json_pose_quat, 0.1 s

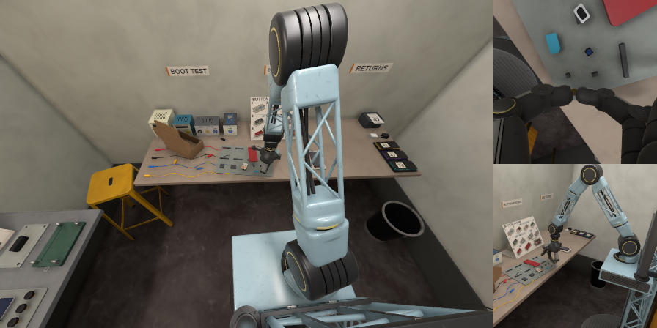R 590 18 845, 2 -1 -100, 84 -54 2, 2, tips 0 -15 158, 30 117 164, 0 11 161, -30 111 167. Camera 15 197 1638, 61 -6 -79, -9 -100 0
{"arm": {"position": [0.590, 0.018, 0.845], "rotation": [0.010, 0.877, 0.481, 0.006], "gripper": 0.002, "thumb": [0.000, -0.015, 0.158], "index": [0.030, 0.117, 0.164], "middle": [0.000, 0.011, 0.161], "ring": [-0.030, 0.111, 0.167]}}

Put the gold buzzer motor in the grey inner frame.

{"arm": {"position": [0.601, -0.023, 0.855], "rotation": [0.004, 0.906, 0.423, 0.004], "gripper": 0.000, "thumb": [0.000, -0.012, 0.156], "middle": [0.000, 0.007, 0.158], "ring": [-0.030, 0.111, 0.168]}}
